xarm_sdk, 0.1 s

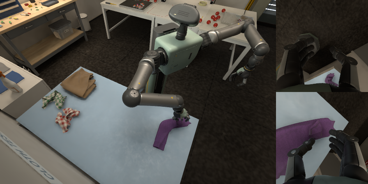R 420 -143 882, 14 33 -93, 36 86 36, 39, tips 0 -29 145, 23 28 147, 0 28 147, -23 28 147. L 406 421 994, 0 0 -100, 97 -23 0, 43, tips 0 31 145, 23 -30 146, 0 -30 147, -23 -30 147. Base. Camera 649 -659 1824, -53 29 -80, 48 88 0
right.set_servo_cartesian([420.1, -142.8, 882.0, 158.8, 0.3, 157.1])
right.set_gripper_position(266)
right.move_thumb(0.0, -29.2, 145.2)
right.move_index(23.0, 27.8, 147.2)
right.move_middle(0.0, 28.0, 146.7)
right.move_ring(-23.0, 28.1, 147.2)
left.set_servo_cartesian([406.3, 420.7, 994.2, 179.9, -0.1, 76.8])
left.set_gripper_position(293)
left.move_thumb(0.0, 31.4, 145.0)
left.move_index(23.0, -29.6, 146.3)
left.move_middle(0.0, -29.8, 146.8)
left.move_ring(-23.0, -29.7, 146.5)
base.move(0.0, 0.0, 0.0)

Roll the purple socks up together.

right.set_servo_cartesian([425.2, -132.2, 886.0, 166.7, 0.0, 157.1])
right.move_thumb(0.0, -29.0, 145.1)
right.move_index(23.0, 27.8, 147.1)
right.move_middle(0.0, 28.1, 146.6)
right.move_ring(-23.0, 28.2, 147.1)
left.set_servo_cartesian([406.1, 420.5, 994.1, 179.9, 0.0, 76.8])
left.set_gripper_position(297)
left.move_thumb(0.0, 31.5, 144.9)
left.move_index(23.0, -29.8, 146.3)
left.move_middle(0.0, -29.6, 146.1)
left.move_ring(-23.0, -29.4, 146.0)
base.move(-0.1, 0.0, 0.0)
